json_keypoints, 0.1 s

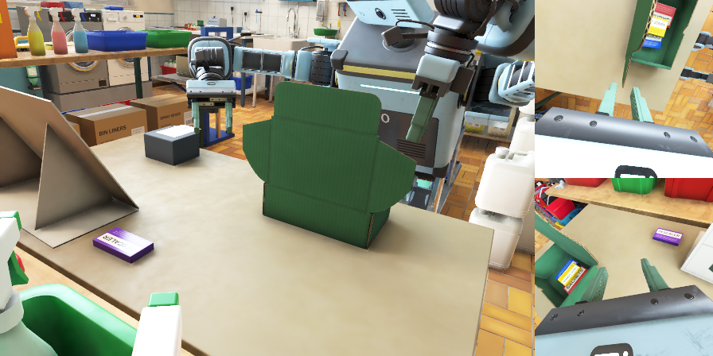R 642 -255 177, 62 55 -57, 66 -76 -1, 59. L 638 167 247, 0 -15 -99, -100 -1 0, 25. Base. Camera 1285 276 415, -79 -47 -39, -53 85 5
{"right": {"points": [567.5, -320.5, 244.8, 615.7, -225.1, 177.4, 667.5, -284.8, 176.3]}, "left": {"points": [637.9, 184.6, 365.9, 614.9, 166.8, 247.2, 660.2, 167.2, 247.1]}, "base": [0.0, 0.0, 0.000]}

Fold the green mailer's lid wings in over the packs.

{"right": {"points": [575.4, -309.1, 244.8, 622.8, -213.2, 177.4, 675.1, -272.5, 176.3]}, "left": {"points": [636.3, 181.3, 353.9, 613.4, 163.5, 235.2, 658.7, 163.9, 235.1]}, "base": [0.1, 0.0, 0.000]}
